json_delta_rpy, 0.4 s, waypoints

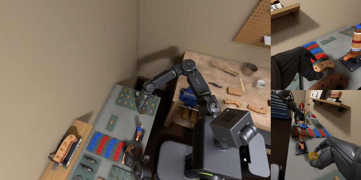R 466 -174 118, -29 30 -91, 69 72 1, 14, tips 13 20 104, 13 56 105, 5 37 53, -9 35 48, -18 34 43. L 474 122 83, 0 -40 -92, -99 12 -5, 24, tips 13 -14 104, 13 -64 106, 6 -36 62, -8 -34 55, -18 -33 50. Base. Camera 409 237 1122, 14 -50 -86, -97 -25 -1

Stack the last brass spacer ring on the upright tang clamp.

{"right": {"position": {"x": -2.3, "y": 48.2, "z": 39.7}, "rotation": {"roll": 0.0, "pitch": 0.0, "yaw": -20.9}, "grip": 0.00, "thumb": {"thumb_x": 1.1, "thumb_y": 14.0, "thumb_z": -3.8}, "index": {"index_x": 2.6, "index_y": -13.9, "index_z": -4.6}, "middle": {"middle_x": 0.0, "middle_y": -0.5, "middle_z": 0.6}, "ring": {"ring_x": 0.1, "ring_y": 0.5, "ring_z": -0.4}, "little": {"little_x": 0.5, "little_y": -0.4, "little_z": 0.2}}, "left": {"position": {"x": 0.1, "y": 0.7, "z": -0.1}, "thumb": {"thumb_x": -0.1, "thumb_y": -0.1, "thumb_z": 0.0}, "index": {"index_x": -0.1, "index_y": -0.2, "index_z": 0.0}, "middle": {"middle_x": 0.0, "middle_y": -0.2, "middle_z": -0.3}, "ring": {"ring_x": 0.0, "ring_y": -0.1, "ring_z": -0.8}, "little": {"little_x": 0.1, "little_y": 0.0, "little_z": 0.1}}, "base": {"forward": -0.4, "left": -0.1, "turn_left": 0.0}}
